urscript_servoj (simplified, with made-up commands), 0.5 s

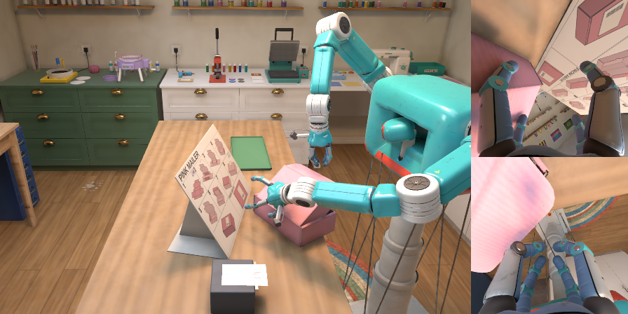R joints 135 28 -133 110 -28 42 32, 355 -85 172, -15 1 -99, -93 -34 14, 21, tips 0 -17 123, 16 0 123, 0 17 123, -17 0 123. L joints 69 33 -76 71 117 -22 -125, 595 -10 106, 33 -80 -50, 88 45 -14, 119, tips 0 66 123, 66 0 123, 0 -66 123, -66 0 123. Torso joints 500. Base. Camera 965 1015 773, -24 -87 -43, -97 26 1
right: servoj([2.3537, 0.4832, -2.3218, 1.9116, -0.4860, 0.7283, 0.5541])
right: rq_move(213)
right: set_thumb([0.000, -0.017, 0.123])
right: set_index([0.016, 0.000, 0.123])
right: set_middle([0.000, 0.017, 0.123])
right: set_ring([-0.017, 0.000, 0.123])
left: servoj([1.2007, 0.5685, -1.3277, 1.2422, 2.0338, -0.3842, -2.1816])
left: rq_move(15)
left: set_thumb([0.000, 0.066, 0.123])
left: set_index([0.066, 0.000, 0.123])
left: set_middle([0.000, -0.066, 0.123])
left: set_ring([-0.066, 0.000, 0.123])
set_torso([0.500])
set_base([0.000, 0.000, 0.0000])

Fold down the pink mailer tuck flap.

right: servoj([2.3800, 0.4212, -2.3233, 1.9054, -0.4956, 0.7259, 0.5901])
right: rq_move(212)
right: set_thumb([0.000, -0.018, 0.123])
right: set_index([0.017, 0.000, 0.123])
right: set_middle([0.000, 0.018, 0.123])
right: set_ring([-0.018, 0.000, 0.123])
left: servoj([1.2023, 0.5688, -1.3307, 1.2438, 2.0314, -0.3823, -2.1796])
left: rq_move(13)
left: set_middle([0.000, -0.068, 0.123])
set_base([0.000, 0.000, -0.0006])
